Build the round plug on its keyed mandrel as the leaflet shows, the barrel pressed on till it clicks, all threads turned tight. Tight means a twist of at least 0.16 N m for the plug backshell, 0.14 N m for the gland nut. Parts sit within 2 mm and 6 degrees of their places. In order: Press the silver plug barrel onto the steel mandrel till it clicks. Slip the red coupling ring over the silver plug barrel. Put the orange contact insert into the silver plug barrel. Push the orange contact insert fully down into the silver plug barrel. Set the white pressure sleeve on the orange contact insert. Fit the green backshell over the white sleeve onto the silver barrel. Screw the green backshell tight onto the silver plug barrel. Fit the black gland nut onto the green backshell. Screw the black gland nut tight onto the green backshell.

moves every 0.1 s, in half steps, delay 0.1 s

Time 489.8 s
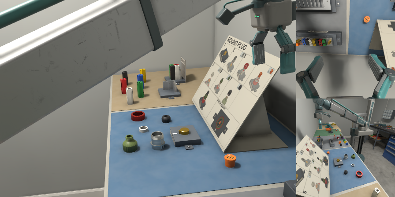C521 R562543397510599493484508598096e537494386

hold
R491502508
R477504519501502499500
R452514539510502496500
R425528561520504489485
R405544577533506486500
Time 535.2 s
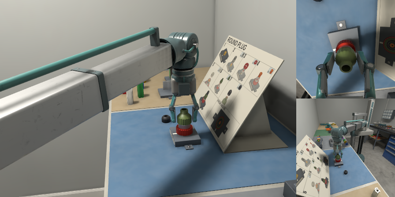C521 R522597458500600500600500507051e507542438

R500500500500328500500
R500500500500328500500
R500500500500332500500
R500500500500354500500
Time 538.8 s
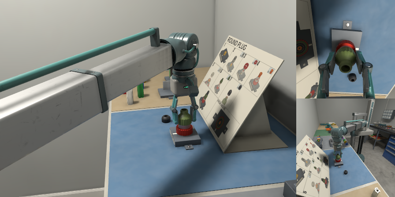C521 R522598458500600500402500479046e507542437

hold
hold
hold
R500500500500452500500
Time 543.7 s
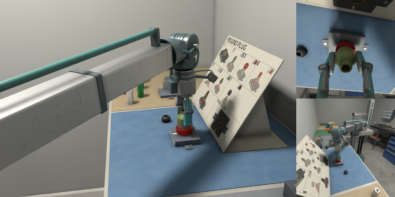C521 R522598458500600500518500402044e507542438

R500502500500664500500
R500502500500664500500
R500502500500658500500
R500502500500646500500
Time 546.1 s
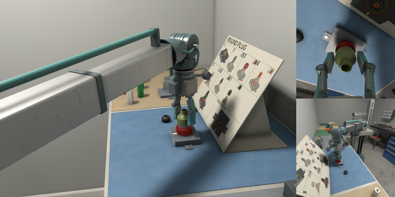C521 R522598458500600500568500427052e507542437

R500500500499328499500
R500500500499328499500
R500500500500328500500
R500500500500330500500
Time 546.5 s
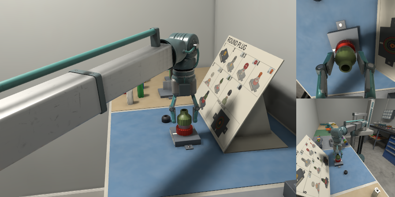C521 R522598458500600500600500507052e507542438

R500502500500330500500
R500502500500330500500
R500500500500332500500
R500500500500352500500
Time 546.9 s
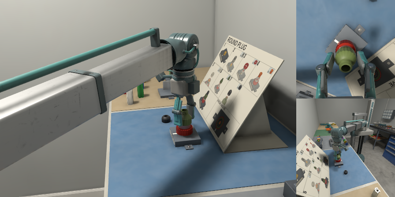C521 R522598458500600500558500582052e507542437

R500500500500380500486
R500500500500422500500
hold
hold
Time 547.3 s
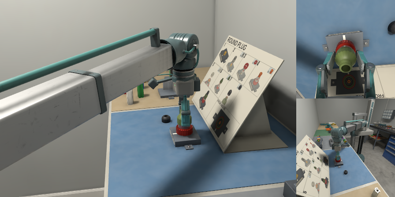C521 R522598458500600500493500600047e507542438

hold
hold
R500500500500508500493
R500500500500548500500
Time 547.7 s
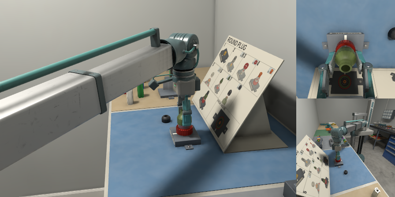C521 R522598458500600500485500599044e507542438

R500500500500596500504
R500500500500636500500
R500500500500658500500
R500500500500666500500
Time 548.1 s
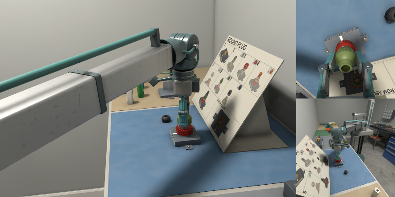C521 R522598458500600500531500595044e507542437

R500500500500668500500
R500500500500668500500
R500500500500670500500
R500500500500670500500
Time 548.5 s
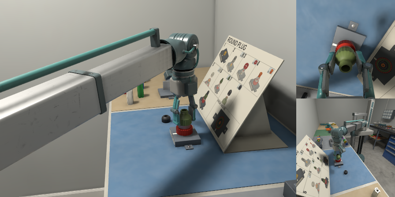C521 R522598458500600500593500538044e507542438

R500500500500670500500
R500500500500670500500
R500500500500670500500
R500500500500670500500
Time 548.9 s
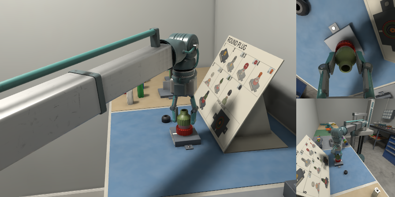C521 R522598458500600500588500452044e507542438

R500500500500670500500
R500500500500670500500
R500500500500670500500
R500500500500670500500
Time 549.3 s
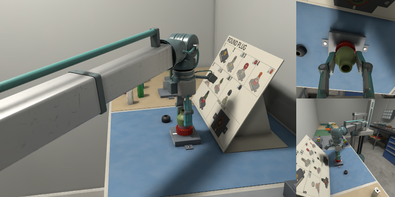C521 R522598458500600500519500402044e507543438

R500500500500670500500
R500500500500670500500
R500500500500668500500
R500500500500658500500
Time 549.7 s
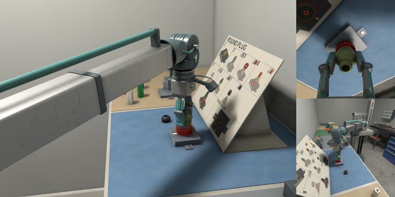C521 R522598458500600500445500416044e507543438

R500500500500642500500
R500500500500616500500
R500500500500588500500
R500500500500556500500
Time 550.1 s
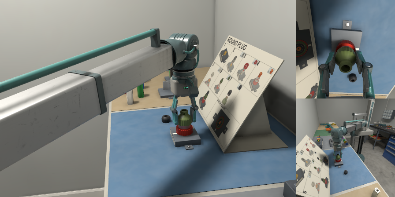C521 R522598458500600500401500484044e507543438

hold
hold
hold
hold
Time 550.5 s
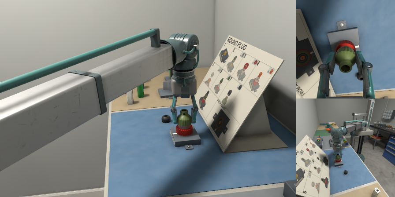C521 R522598458500600500400500502044e507543438

hold
R500500500500526500500
R500500500500550500500
R500500500500566500500
R500500500500564500500
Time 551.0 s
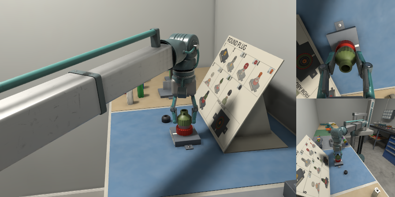C521 R522598458500600500401500516044e507543438

R500500500500546500500
hold
hold
hold
